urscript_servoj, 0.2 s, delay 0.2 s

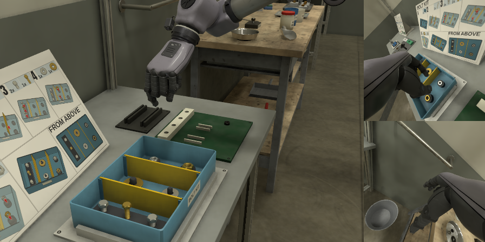R joints -13 0 127 0 -77 0, 390 -270 242, 0 0 -100, 100 0 0, 96, tips 15 -12 123, 26 105 124, 5 106 125, -16 106 122, -40 102 103. L joints -33 58 95 14 -58 99, 300 649 180, 0 -3 -100, -32 -95 3, 13, tips 15 -27 124, 22 -65 125, 5 -44 74, -11 -40 66, -27 -38 59. Torso joints 726. Base. Camera -52 1372 513, 35 -83 -44, -92 -39 0
servoj([-0.2283, -0.0047, 2.2222, -0.0061, -1.3458, 0.0004]) # right
rq_move(0) # right
set_thumb([0.015, -0.012, 0.123]) # right
set_index([0.026, 0.105, 0.124]) # right
set_middle([0.005, 0.106, 0.125]) # right
set_ring([-0.016, 0.106, 0.122]) # right
set_little([-0.040, 0.102, 0.103]) # right
servoj([-0.5776, 1.0169, 1.6653, 0.2427, -1.0053, 1.7293]) # left
rq_move(221) # left
set_thumb([0.015, -0.027, 0.124]) # left
set_index([0.022, -0.065, 0.125]) # left
set_middle([0.005, -0.044, 0.074]) # left
set_ring([-0.011, -0.040, 0.066]) # left
set_little([-0.027, -0.038, 0.059]) # left
set_torso([0.726])
set_base([0.000, 0.000, 0.0000])

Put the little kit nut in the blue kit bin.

halt
